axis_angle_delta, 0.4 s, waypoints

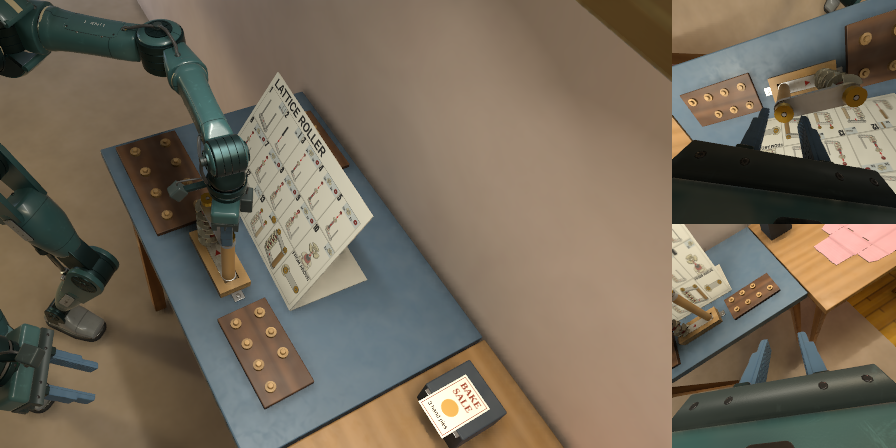R 540 -256 217, 61 35 -71, 50 -87 0, 39. L 587 106 191, 0 0 -100, -40 92 0, 41. Base. Camera 904 -462 1131, -12 58 -81, 92 37 13

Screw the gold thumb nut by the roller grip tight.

right position: 0.0 0.0 0.0; rotation: 0.95 -0.31 0.05 0.4
left position: 0.0 0.0 5.5; rotation: 0.15 0.20 0.97 0.2
base: 0.0 0.0 0.0
